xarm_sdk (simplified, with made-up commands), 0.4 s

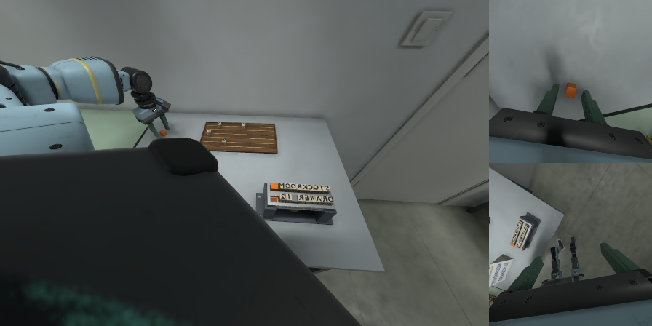R 402 -158 394, 0 0 -100, 0 -100 0, 110. L 255 701 26, 0 -1 -100, -96 -28 0, 44. Base. Head 50 51. Camera 172 58 480, 41 48 -78, 76 -65 0
right.set_servo_cartesian([402.1, -157.8, 394.0, -179.9, -0.1, 0.0])
right.set_gripper_position(850)
left.set_servo_cartesian([255.4, 700.9, 25.8, 179.9, -0.3, -74.0])
left.set_gripper_position(338)
base.move(0.0, 0.0, 0.0)
head.move(49.6, 51.2)

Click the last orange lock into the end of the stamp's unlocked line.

right.set_servo_cartesian([402.1, -157.8, 393.9, -179.9, -0.1, 0.0])
left.set_servo_cartesian([254.8, 700.1, 25.7, 179.9, -0.3, -74.1])
left.set_gripper_position(1)
base.move(-0.1, 0.1, 0.0)
head.move(49.5, 51.1)
